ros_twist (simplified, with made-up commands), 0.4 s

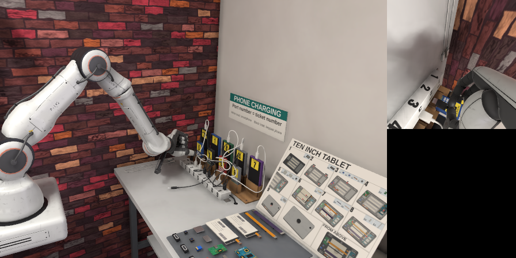R 800 238 87, 93 -9 -35, 7 99 -7, 0, tips 24 57 155, 29 75 156, 9 64 89, -15 61 80, -31 59 73. Base. Camera 134 -944 662, 46 83 -32, 88 -48 3

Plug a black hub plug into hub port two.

twist: {linear: {x: 0.001, y: 0.002, z: -0.003}, angular: {x: 0.04, y: -0.06, z: -0.01}}
gripper: {position: 0.000}
thumb: {thumb_x: -0.001, thumb_y: -0.012, thumb_z: 0.008}
index: {index_x: -0.002, index_y: 0.011, index_z: 0.008}
middle: {middle_x: 0.000, middle_y: 0.000, middle_z: 0.000}
ring: {ring_x: 0.000, ring_y: 0.000, ring_z: 0.000}
little: {little_x: -0.002, little_y: 0.003, little_z: -0.003}
cmd_vel: {linear: {x: 0.000, y: 0.000}, angular: {z: 0.000}}
